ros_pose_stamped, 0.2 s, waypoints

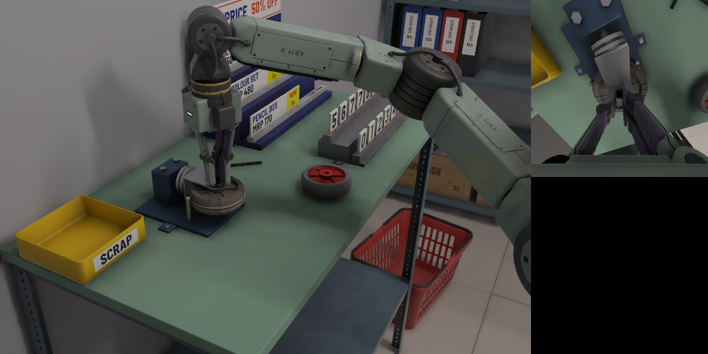R 729 -247 96, 0 1 -100, -76 -66 0, 9. Base. Camera 563 602 559, 8 -87 -48, -100 -9 0
pose: {position: {x: 0.7294, y: -0.2474, z: 0.0957}, orientation: {x: -0.910, y: 0.415, z: 0.002, w: 0.002}}
gripper: {position: 0.0088}
base: {forward: 0.0000, left: 0.0000, turn_left: 0.000}

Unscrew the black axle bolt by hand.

pose: {position: {x: 0.7282, y: -0.2479, z: 0.0960}, orientation: {x: -1.000, y: -0.013, z: 0.001, w: 0.001}}
gripper: {position: 0.0068}
base: {forward: -0.0002, left: 0.0001, turn_left: 0.000}
